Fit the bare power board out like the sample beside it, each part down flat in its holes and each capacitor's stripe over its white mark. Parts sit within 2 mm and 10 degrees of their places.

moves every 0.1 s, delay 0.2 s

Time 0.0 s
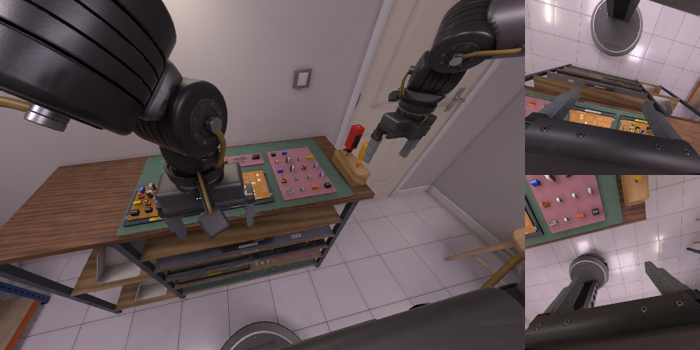C543 R588580353500600500598500521110e617494299 L479575295500600500402500479110e420482283 E488544

hold
R500497500 L500497500
R500491500e500491500 L500491500e500491500
R500483500e500482500 L500483500e500482500
R500475500e500476500 L500476499e500476500
R500471499e499474498 L500471499e499474497
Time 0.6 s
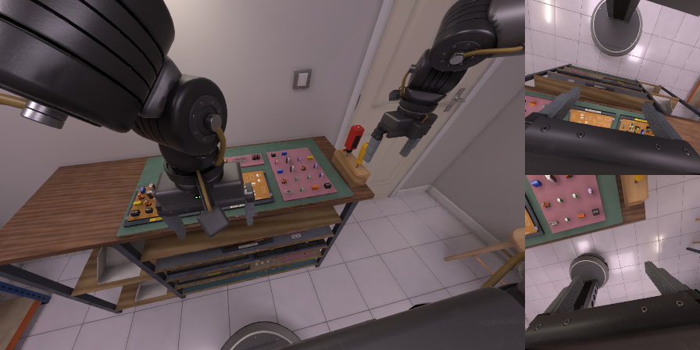C543 R588580353500600500598500521110e617494299 L479575295500600500402500479110e420482282 E488544

R499471499e499475498 L500471500e499475497
R499477499e500477500 L500476500e499478500
R500478500e500478501 L499479500e500478501
R500478501e500477501 L500478500e500477501
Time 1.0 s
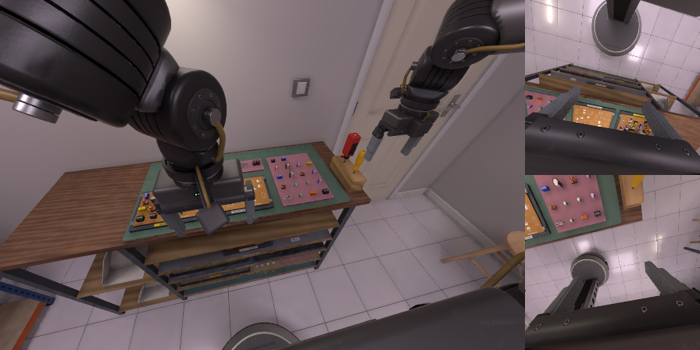C543 R588578353500600500598500521110e617493299 L479573295500600500402500479110e420481282 E488544

R500479501e501478501 L500480500e501478501
R500485499e502482502 L500485499e501481504
R500493499
hold
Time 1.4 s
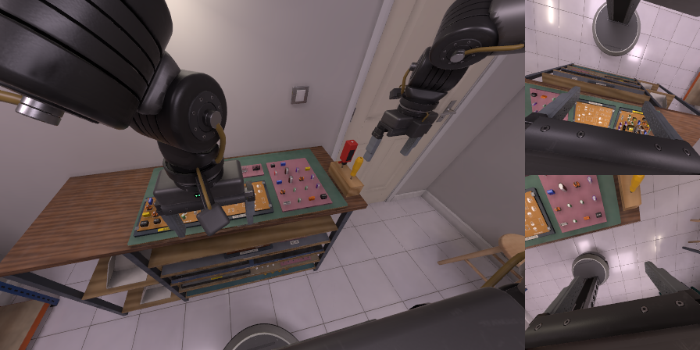C543 R588580353500600500598500521110e617494299 L479575295500600500402500479110e420483282 E488544

hold
hold
hold
hold
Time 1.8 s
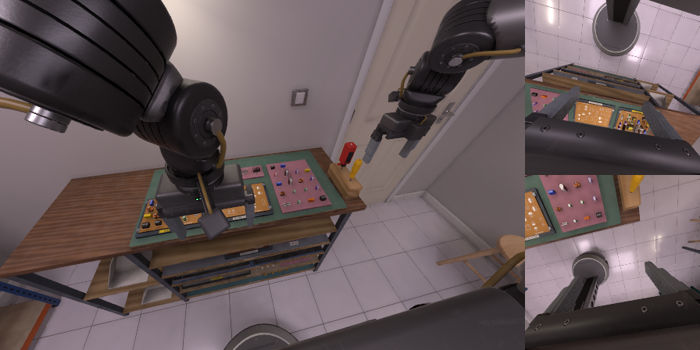C543 R588580353500600500598500521110e617494299 L479575295500600500402500479110e420482282 E488544

B500500497
B500500489
B500500477
R502500499 B500500465
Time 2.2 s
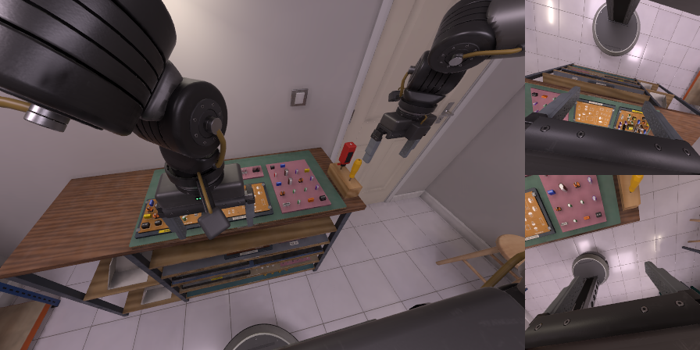C543 R588580353500600500598500521110e618494299 L479575295500600500402500479110e420482283 E488544

L502499500 B500500455
B500500446
B500500438
R501500499 B500500431
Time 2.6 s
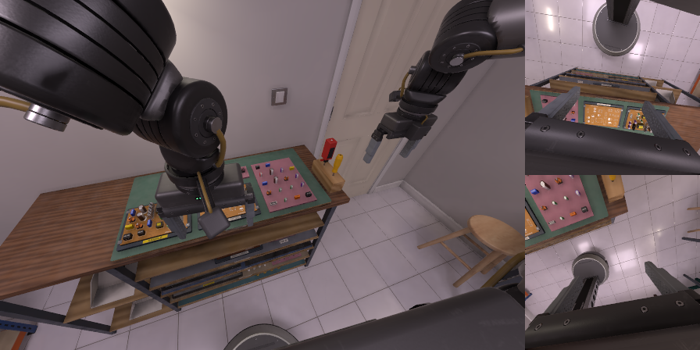C543 R588580353500600500598500521110e618494299 L479575295500600500402500479110e420482282 E488544

L500500500 B500500425
B500500423
L501500499 B500500421
B500500421
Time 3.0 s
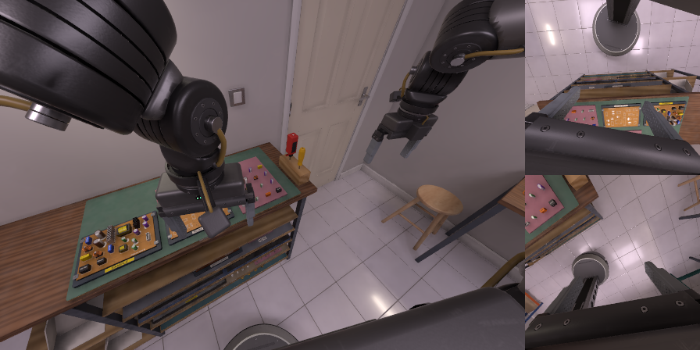C543 R588580353500600500598500521110e618494299 L479575295500600500402500479110e420482282 E488544

B500500421
B500500425
B500500430
B500500438
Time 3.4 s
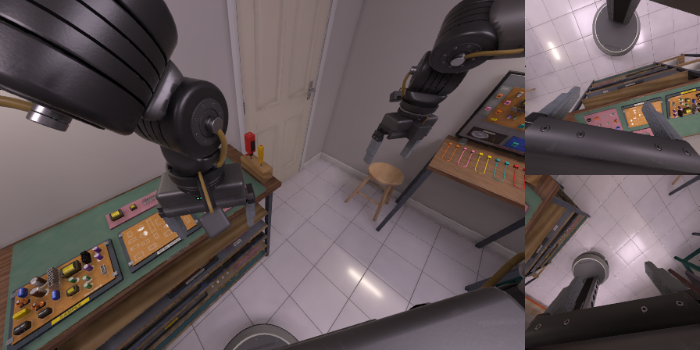C543 R588580353500600500598500521110e616494302 L479575295500600500402500479110e418482280 E488544

B500500445
R498499500 B500500454
B500500464
B500500476
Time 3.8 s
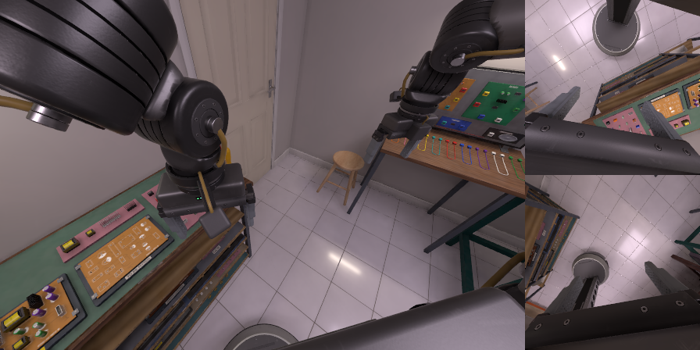C543 R588580353500600500598500521110e617494299 L479575295500600500402500479110e420482283 E488544

R498500501 B500500487
R497500501 L498500500 B504500496
B515500498
B530500497
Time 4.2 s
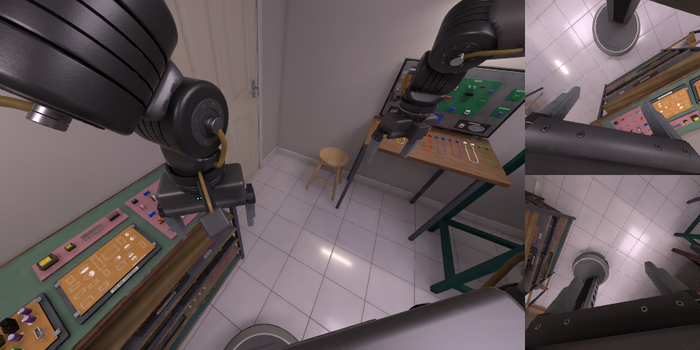C543 R588580353500600500598500521110e617494300 L479575295500600500402500479110e420482283 E488544

B544500494
B553500493
R500503507 B556500492
B553500492
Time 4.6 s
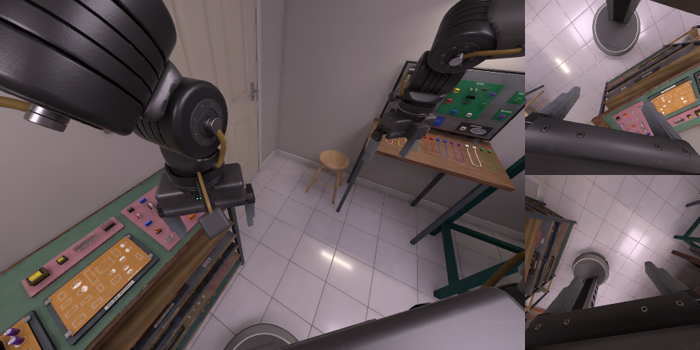C543 R588580353500600500598500521110e617494300 L479575295500600501402500479110e420482283 E488544

B544500493
B532500495
B516500497
hold
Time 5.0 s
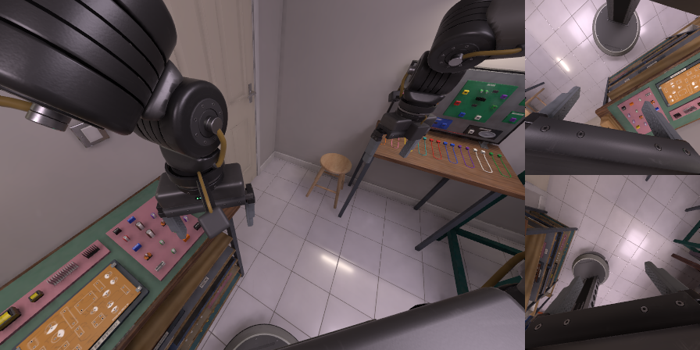C544 R588581353500600499598500521110e618494298 L479575295500600500402500479110e420482281 E488544

hold
hold
hold
hold
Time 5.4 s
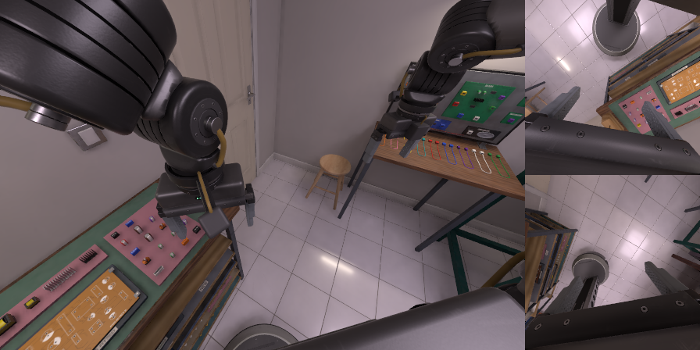C543 R588580353500600500598500521110e617494300 L479575295500600500402500479110e420482284 E488544

hold
hold
hold
hold
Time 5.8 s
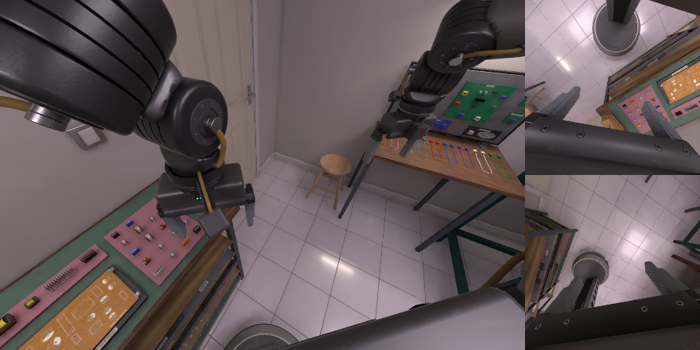C543 R588580353500600500598500521110e617494299 L479575295500600500402500479110e420482282 E488544

E510500
E533501
E566503
E599505
